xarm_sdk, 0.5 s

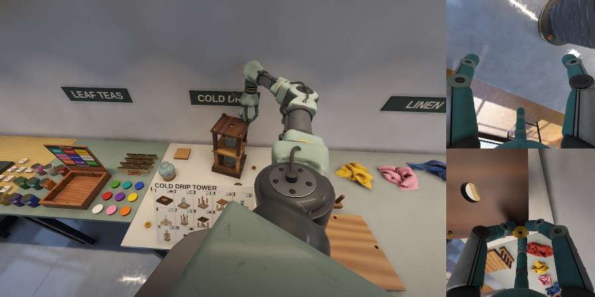R 344 -732 336, -1 0 -100, -38 -92 1, 21, tips 0 -18 146, 17 7 145, -15 12 146. L 95 538 451, 0 0 -100, 0 -100 0, 142, tips 0 82 147, 71 -41 147, -71 -41 147. Base. Head -57 43. Camera 70 -71 777, 40 -61 -69, -84 -55 0
right.set_servo_cartesian([344.1, -732.1, 335.5, 179.7, 0.3, -22.6])
right.set_gripper_position(125)
right.move_thumb(0.0, -17.8, 145.7)
right.move_index(16.8, 7.3, 144.9)
right.move_middle(-14.6, 12.5, 146.4)
left.set_servo_cartesian([94.7, 537.9, 450.8, -179.9, 0.2, 0.0])
left.set_gripper_position(850)
left.move_thumb(0.0, 82.0, 146.6)
left.move_index(71.1, -41.1, 146.5)
left.move_middle(-71.1, -41.0, 146.5)
base.move(0.0, 0.0, 0.0)
head.move(-56.8, 43.2)

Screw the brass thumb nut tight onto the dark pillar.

right.set_servo_cartesian([343.8, -732.0, 335.0, 179.7, 0.2, -23.2])
right.set_gripper_position(173)
right.move_thumb(0.0, -22.0, 145.4)
right.move_index(21.5, 8.4, 144.4)
right.move_middle(-19.1, 15.4, 146.3)
left.set_servo_cartesian([94.8, 537.9, 450.8, -179.9, 0.2, 0.0])
base.move(0.0, 0.1, 0.0)
